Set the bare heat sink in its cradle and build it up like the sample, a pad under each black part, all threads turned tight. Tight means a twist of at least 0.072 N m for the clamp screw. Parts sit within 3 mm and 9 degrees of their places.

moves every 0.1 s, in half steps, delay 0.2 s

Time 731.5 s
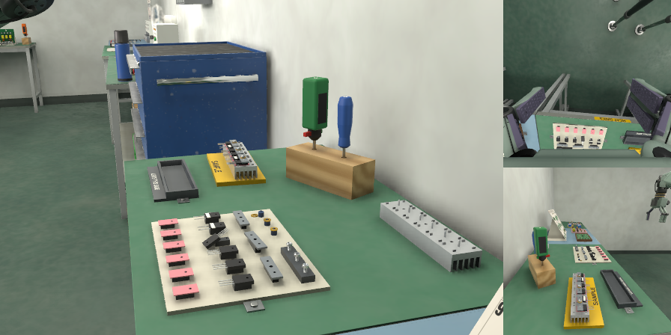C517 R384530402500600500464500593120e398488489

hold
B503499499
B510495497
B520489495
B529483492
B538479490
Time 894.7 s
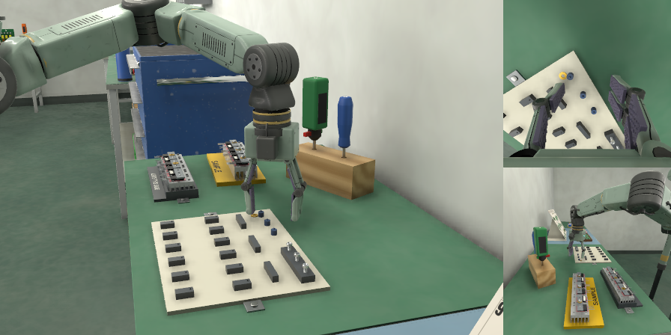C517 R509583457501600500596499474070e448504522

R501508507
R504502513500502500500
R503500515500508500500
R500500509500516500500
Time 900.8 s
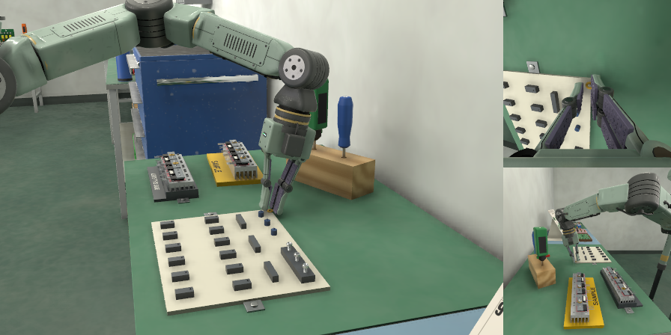C517 R509585469476597494594524525012e449504521

R498502499
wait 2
R500500500
R502500501
R502498501504500488500
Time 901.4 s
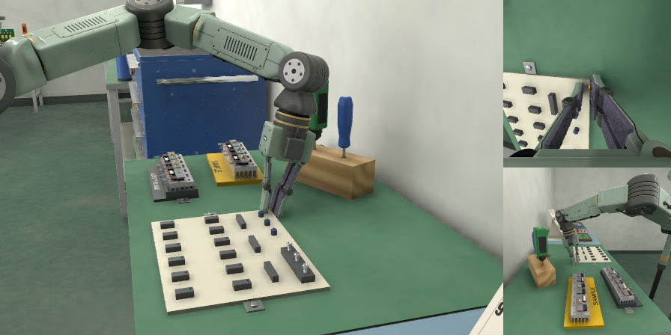C517 R509586469476597494594524524012e449504521

R502496501507500474500
R502496501508500468500
R500498500507500470500
R500500500506500480500
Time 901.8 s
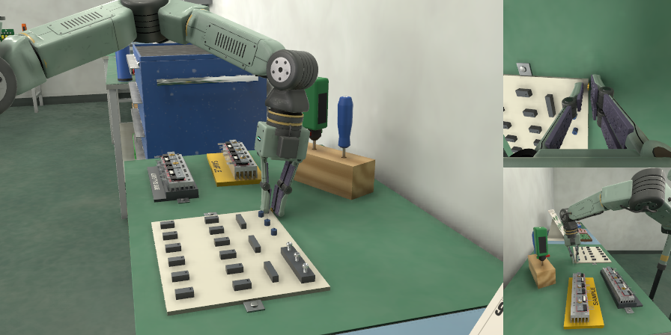C517 R509585469491600498596509525012e445499523

R500500500
hold
hold
hold
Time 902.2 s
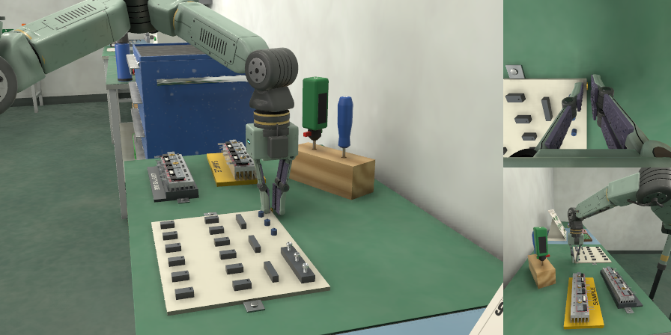C517 R509585469500600501597500525012e443496524

R500500500498500499488
hold
R500502500500500500500
hold
hold
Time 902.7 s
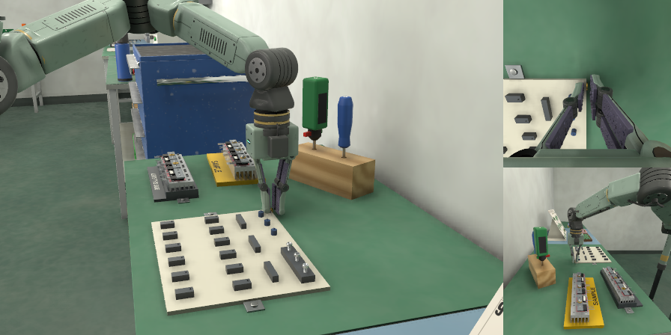C517 R509585469500600500597500525003e443497524

hold
R500478500
R497454501500504500500e487500511
R480434512498520499500e468510535
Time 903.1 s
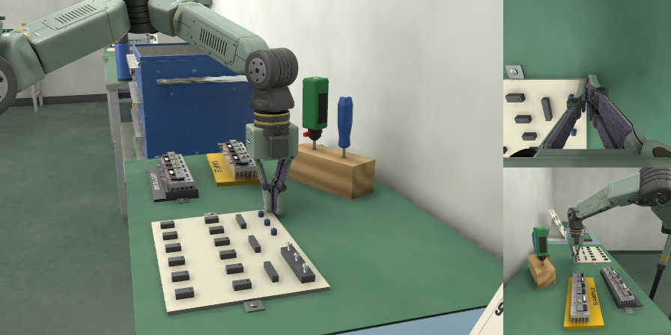C517 R509585469500600500597500525001e442496524

R459434528494538499500e448524557
R442452542492554498500e431528568
R432482548491566495500
R428498548492570494500
